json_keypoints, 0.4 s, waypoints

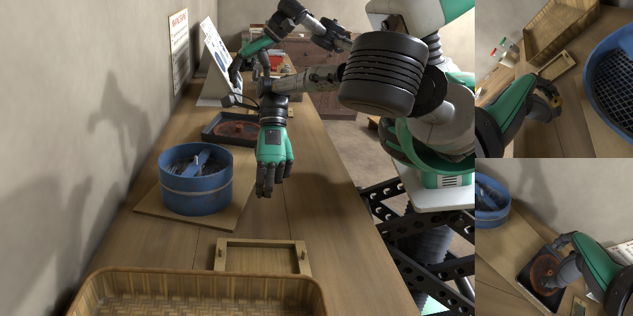R 520 -89 213, -1 0 -100, 99 16 -1, 70, tips 15 4 124, 23 89 125, 7 89 125, -10 40 66, -21 39 59. L 438 234 71, 1 0 -100, 15 -99 0, 18, tips 15 -30 124, 24 -64 125, 7 -62 124, -10 -40 59, -21 -40 54. Base. Camera 391 866 486, 15 -87 -48, -98 -18 2
{"right": {"points": [520.5, -88.3, 333.2, 475.3, -95.6, 213.5, 564.3, -81.6, 212.9], "thumb": [15.4, 3.9, 124.4], "index": [23.2, 88.7, 125.4], "middle": [6.6, 89.2, 125.4], "ring": [-9.7, 40.1, 66.0], "little": [-21.1, 38.7, 59.4]}, "left": {"points": [437.2, 233.4, 190.8, 440.8, 214.7, 70.8, 435.0, 252.3, 70.8], "thumb": [15.3, -30.4, 123.8], "index": [23.9, -64.5, 124.9], "middle": [6.7, -62.5, 124.5], "ring": [-9.7, -40.0, 59.2], "little": [-21.0, -39.5, 53.5]}, "base": [0.0, 0.0, 0.000]}

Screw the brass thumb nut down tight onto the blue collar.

{"right": {"points": [521.2, -88.7, 334.3, 476.1, -96.1, 214.5, 565.1, -82.1, 214.0], "thumb": [15.4, 3.6, 124.0], "index": [23.2, 88.9, 125.4], "middle": [6.5, 89.4, 125.5], "ring": [-9.7, 39.8, 65.6], "little": [-20.9, 38.7, 59.5]}, "left": {"points": [468.7, 228.7, 280.8, 471.0, 217.5, 160.8, 467.4, 240.6, 160.8], "thumb": [15.3, -45.4, 119.8], "index": [22.5, -55.5, 122.2], "middle": [6.3, -55.6, 121.7], "ring": [-9.7, -41.0, 56.6], "little": [-20.9, -40.3, 52.2]}}
